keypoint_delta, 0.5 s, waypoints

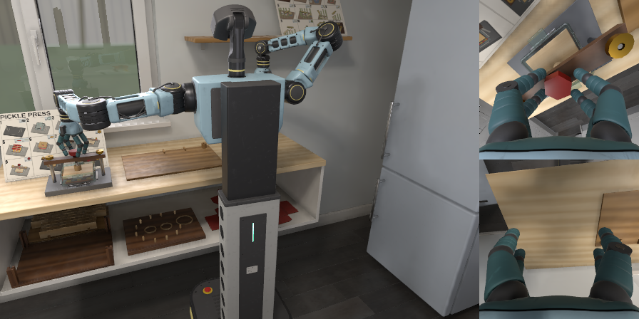R 111 339 1627, 0 100 0, -95 0 -30, 112, tips 19 -66 131, 19 66 131, -19 66 131, -19 -66 131. L -674 510 1304, 0 100 0, 97 0 -24, 39, tips 19 29 131, 19 -26 131, -19 -27 131, -19 27 131. Base. Camera 656, 0 38 92, 100 -1 0

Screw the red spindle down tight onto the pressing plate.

R499500501i500500500m500500500r500500500 L501460495506500499495501500t499502500i500496500m500496500r500503500 B500500500
